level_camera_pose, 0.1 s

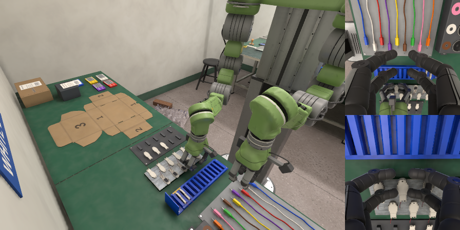R 106 619 509, 0 100 0, -73 0 -68, 18, tips 19 -17 131, 18 17 131, -18 15 130, -18 -16 130. L 224 473 338, 0 100 0, -75 0 -66, 18, tips 18 17 147, 18 -17 146, -18 -17 146, -18 17 146. Base. Camera 636, 1 59 81, 100 -2 0
R527655377500600500427500432018t500500500i500500500m500500500r500500500 L556618335500600500425500434018t500500500i500500500m500500500r500500500 B500500500

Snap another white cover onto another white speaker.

R527655377500600500427500432025t500497500i500504500m500505500r500495500
